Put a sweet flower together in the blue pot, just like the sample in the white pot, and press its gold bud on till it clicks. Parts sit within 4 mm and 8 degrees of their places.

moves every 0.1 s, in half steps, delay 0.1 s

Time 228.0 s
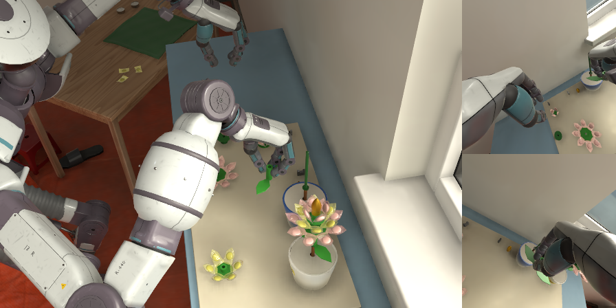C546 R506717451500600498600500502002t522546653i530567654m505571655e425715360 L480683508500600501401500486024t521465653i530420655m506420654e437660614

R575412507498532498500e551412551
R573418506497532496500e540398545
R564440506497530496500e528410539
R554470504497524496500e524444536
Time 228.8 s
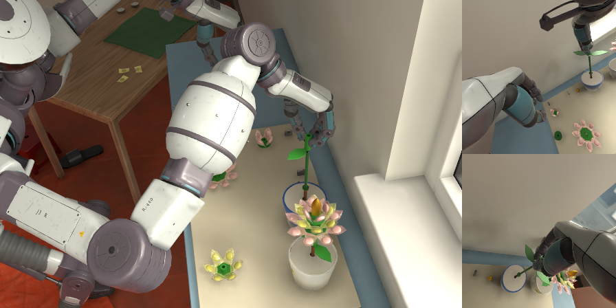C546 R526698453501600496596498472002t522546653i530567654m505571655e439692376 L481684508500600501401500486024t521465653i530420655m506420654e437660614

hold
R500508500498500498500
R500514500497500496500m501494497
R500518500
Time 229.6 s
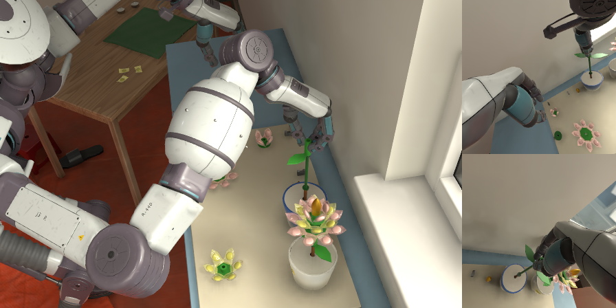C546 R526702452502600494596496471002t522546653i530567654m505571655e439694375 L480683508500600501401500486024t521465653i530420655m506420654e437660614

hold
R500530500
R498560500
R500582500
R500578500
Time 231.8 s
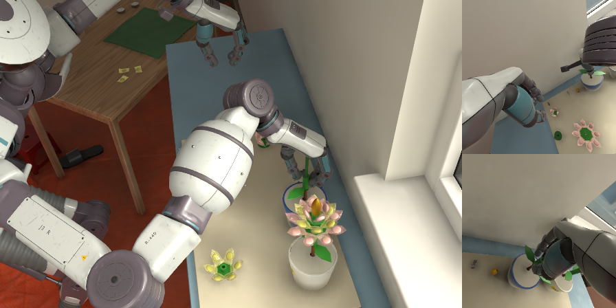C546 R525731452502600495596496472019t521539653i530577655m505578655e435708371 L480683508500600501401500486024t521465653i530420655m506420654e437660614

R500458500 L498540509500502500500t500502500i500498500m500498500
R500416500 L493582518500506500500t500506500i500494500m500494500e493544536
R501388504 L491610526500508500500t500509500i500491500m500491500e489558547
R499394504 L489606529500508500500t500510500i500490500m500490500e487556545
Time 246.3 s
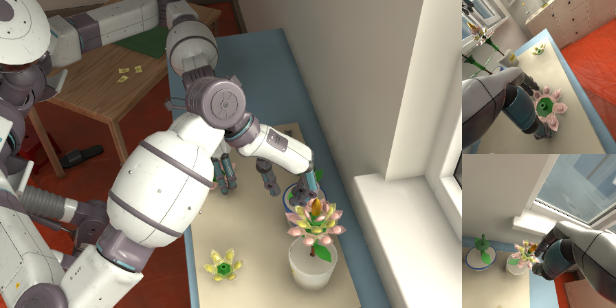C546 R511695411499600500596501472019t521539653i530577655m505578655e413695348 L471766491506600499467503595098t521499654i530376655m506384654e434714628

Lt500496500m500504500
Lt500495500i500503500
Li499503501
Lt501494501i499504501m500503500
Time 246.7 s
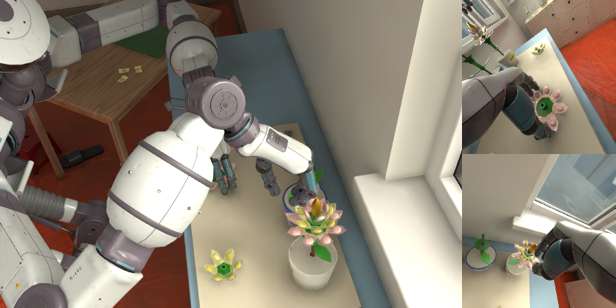C546 R511695411499600500596501472019t521539653i530577655m505578655e413695348 L471767491506600500467502595096t521498653i530377655m506387654e434714627

Lt500493501
L504480497
L511436494e509464494
L529402482e521448482
L546396466500502500500e535446460
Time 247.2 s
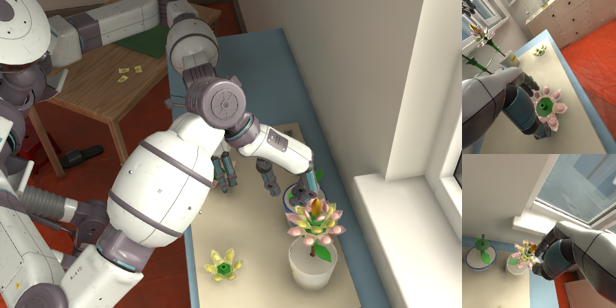C546 R511695411499600500596501472019t521539653i530577655m505578655e413695348 L472762491506600499467502595095t521498653i530378655m505387654e435712627

L560408451500504500500e544456444
L569412447500504500500e546458436
L571414449500504500500e544460434
L570412451500504500500e541456431
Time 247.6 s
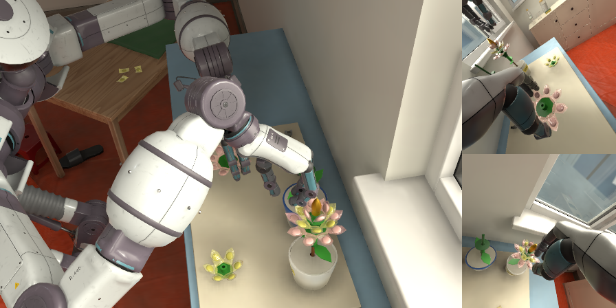C546 R511695411499600500596501472019t521539653i530577655m505578655e413695348 L483742483506600499469503595095t521498653i530378655m505387654e443702617

L568414452
L567412450500504498500
L567414450
L569414449500504498500e531456420
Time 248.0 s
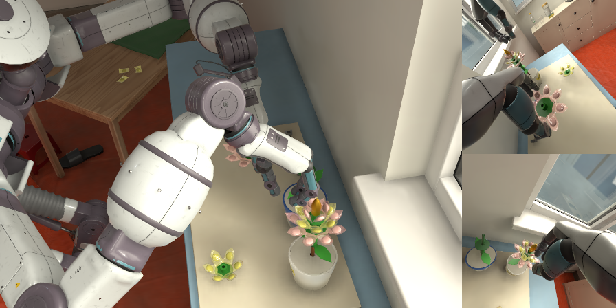C546 R511695411499600500596501472019t521539653i530577655m505578655e413695348 L497725473505600499472502596095t521498653i530378655m505387654e451694603

L569416447e527452419
L571416447500502500500e525454411
L573420447500504500500e524458404
L578426444502504498500e518458398
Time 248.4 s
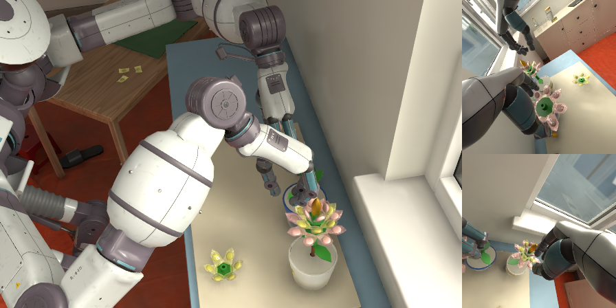C546 R511695411499600500596501472019t521539653i530577655m505578655e413695348 L511707463505600499474502597095t521498653i530378655m505387654e457685586

L573458447502504498500e517472401
L562500453e513498422
L545528469e509510451
Re505506503 L524526487
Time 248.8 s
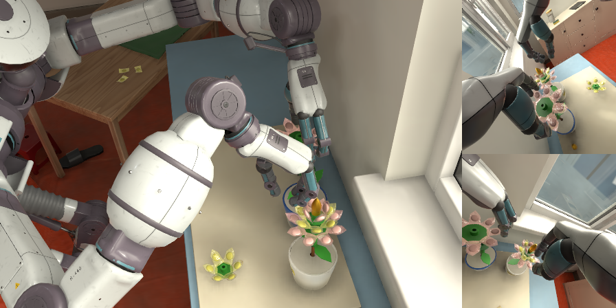C546 R511695411499600500596501472019t521539653i530577655m505578655e412694348 L525698452504600500477501597095t521498653i530378655m505387654e460680567

hold
hold
hold
hold
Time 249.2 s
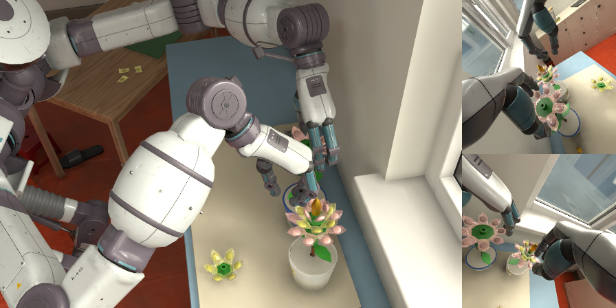C546 R511695412499600500596501472019t521539653i530577655m505578655e413695349 L528701451505600500477502597095t521498653i530378655m505387654e461682564

hold
L500502500
hold
L500500498
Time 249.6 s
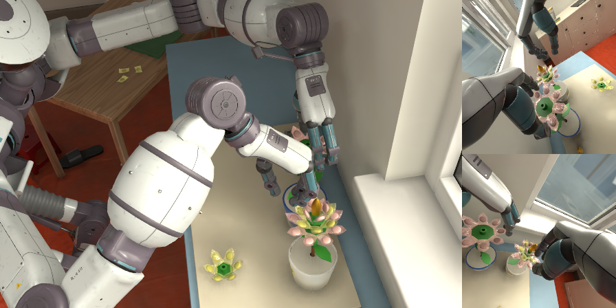C546 R511695411499600500596501472019t521539653i530577655m505578655e413695348 L528701451505600500477502597095t521498653i530378655m505387654e461682564

hold
hold
hold
L500506502
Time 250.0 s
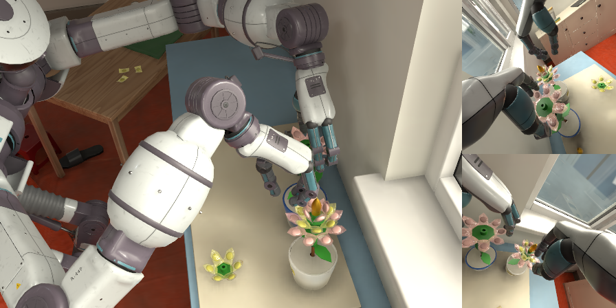C546 R511695411499600500596501472019t521539653i530577655m505578655e413695348 L528701450505600500477502597095t521498653i530378655m505387654e461682564

L500512502498502502500
L500518502
L502516500
L500512500
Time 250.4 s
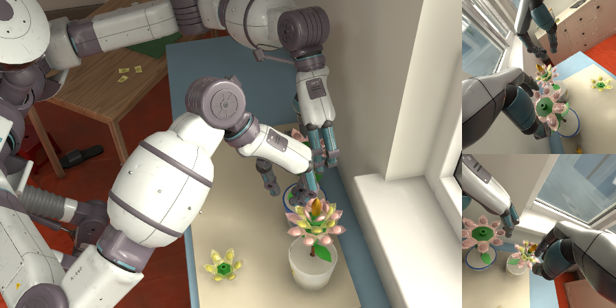C546 R511695411499600500596501472019t521539653i530577655m505578655e413695348 L528704451504600499478502597095t521498653i530378655m505387654e461683564

hold
hold
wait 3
L500498500
hold
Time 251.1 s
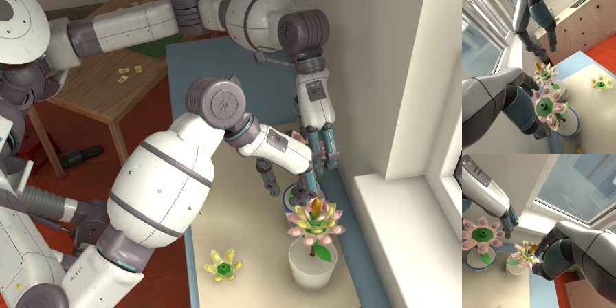C546 R511695411499600500596501472019t521539653i530577655m505578655e413695348 L528705451504600499478502597095t521498653i530378655m505387654e461684565

hold
hold
L500532500e500512510
L500562500e501528516
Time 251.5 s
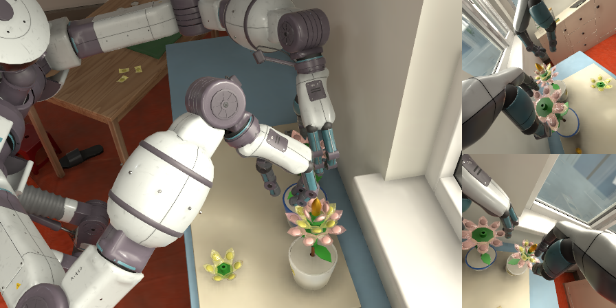C546 R511695411499600500596501472019t521539653i530577655m505578655e413695348 L528704451504600499478502597095t521498653i530378655m505387654e461684565

L500576500e503538514
L500558500t500496500m501502500e500530512
L500534500t500499500i500501500m500501500
Lt500501500i500499500m500499500
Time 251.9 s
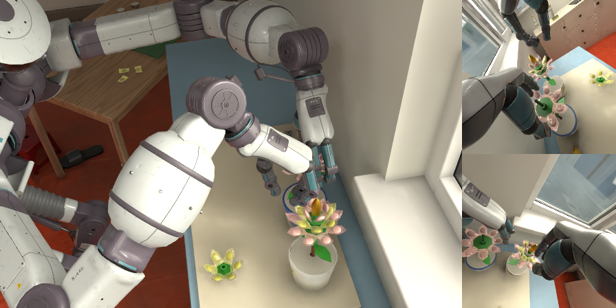C546 R511695411499600500596501472019t521539653i530577655m505578655e413695348 L528717451504600499478502597095t521498653i530378655m505387654e462690567

hold
Li500499500m500498500
Lt500501500i500499500
Lt500503500i500497500m500497500
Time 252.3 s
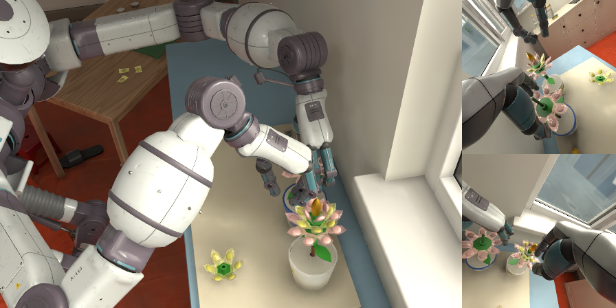C546 R511695411499600500596501472019t521539653i530577655m505578655e413695348 L528718451504600499478502597098t521499653i530377655m505386654e462691567

Lt500509500i500495499m500492500
Lt501512499m500487500
Lt501512497i500498499
Lt500504499
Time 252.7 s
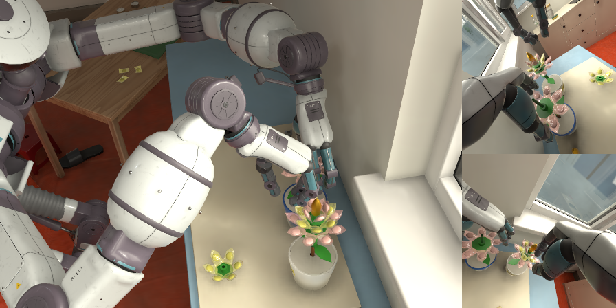C546 R511695411499600500596501472019t521539653i530577655m505578655e413695348 L528718451504600499478502597114t521509653i530371654m505377654e462691567

hold
Li500496499
hold
Lt500499500
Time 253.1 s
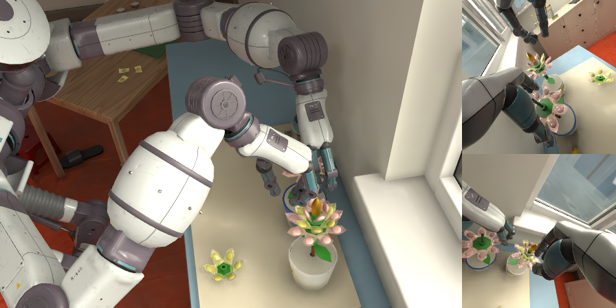C546 R511695411499600500596501472019t521539653i530577655m505578655e413695348 L528718451504600499478502597119t521513652i530375655m505372654e462691567

hold
Li500499500
Li499500500
hold
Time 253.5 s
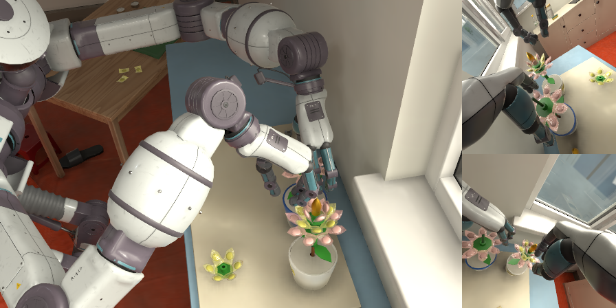C546 R511695411499600500596501472019t521539653i530577655m505578655e413695348 L528718451504600499478502597119t521512652i530371654m505372654e462691567

hold
hold
R491480477 L500458500i501500500
R483462454 L498416500t500494501i501502500m501502500
R476446440 L485392499t500490501i500505500m501506500e495442487
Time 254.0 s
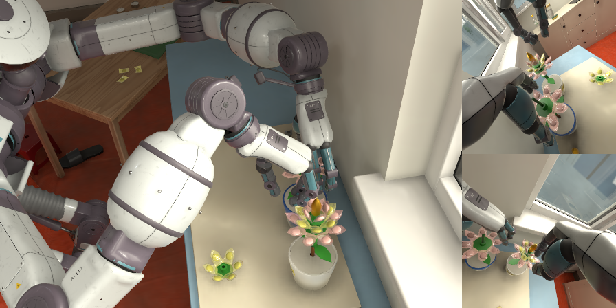C546 R510694410499600500596501472019t521539653i530577655m505578655e412695348 L528717451504600499478502597119t521512652i529372654m505372654e462690567

R475452446 L468414494500498500500t500488501i500506500m500509500e492450502
R485470464 L445470493498496500500t500489500i500506498m500510500
L427532492498494502500t500495500i500504498m500510500
L419566492t500496500i500505499m500505500
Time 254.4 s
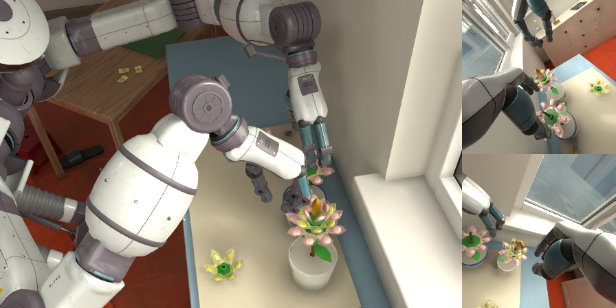C546 R506685400499600500596501472019t521539653i530577655m505578655e407692345 L522700449505600498476503597096t521499653i530382656m506381654e461681567

L416572488498496500500m500505500e495526546
L414570480496496501500t500497500i500502500m500501500e495524538
R498498498 L415568474496494503500t500494500i500503500m500502500
L422572465t501500500i500501500
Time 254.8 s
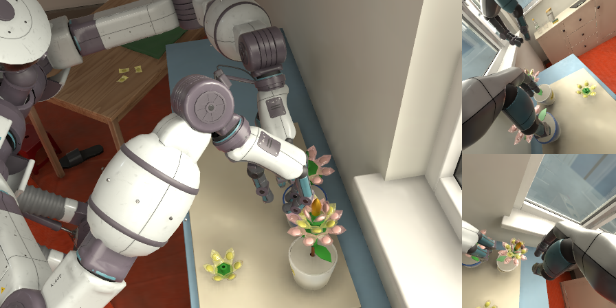C546 R507685400499600500596501472019t521539653i530577655m505578655e407692345 L506714447505600497473504596087t521495653i530387655m506388654e460686577

R502500500 L430574457498496502500t500502500i500502500
L438574447496496501500t500503500
L441572440496494501500e508520468
L446570433498494500500
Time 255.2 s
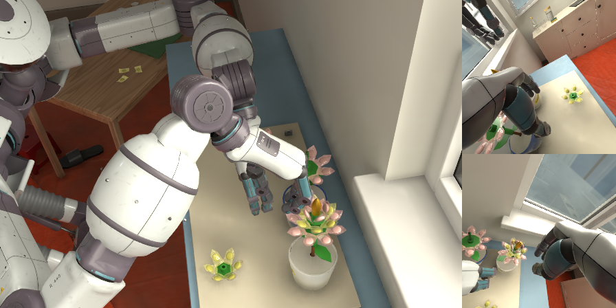C546 R506685400499600500596501472019t521539653i530577655m505578655e407692345 L491728438504600496470505595085t521494653i530389654m506389654e460693576

L451568428498496500500
L455570425496496501500
L460574431496496501500
L467574447498496500500e505536454
